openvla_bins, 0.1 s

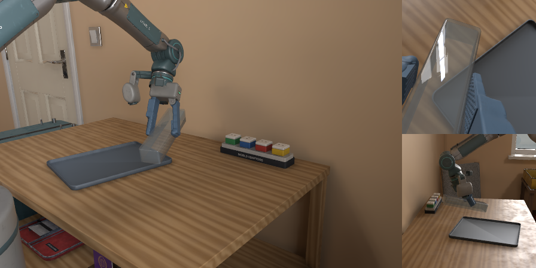R -140 -5 994, -16 96 -21, -96 -10 25, 60. Base. Camera 1152, -2 -96 -28

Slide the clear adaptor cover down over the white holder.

149 126 128 128 107 118 161 128 128 128
